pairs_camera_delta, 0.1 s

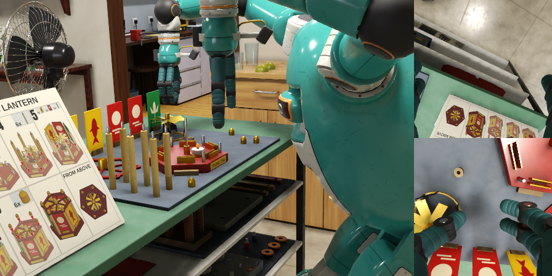R -97 -113 1578, 4 98 18, -27 19 -94, 37, tips 0 -28 145, 12 26 146, -12 26 146. L 24 -48 921, 4 97 25, -9 25 -96, 126, tips 0 75 145, 12 -74 147, -12 -74 147. Base. Camera 445, -4 -97 -26

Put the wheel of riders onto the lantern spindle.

R: position x=-8 y=+1 z=+51 rotation rx=+1.0 ry=+0.3 rz=+0.4 grip=+1 thumb thumb_x=+0 thumb_y=+0 thumb_z=+0 index index_x=+0 index_y=+1 index_z=+0 middle middle_x=+0 middle_y=+0 middle_z=+0 | L: position x=+0 y=+0 z=+0 | base forward=+0 left=+0 turn_left=+0.0
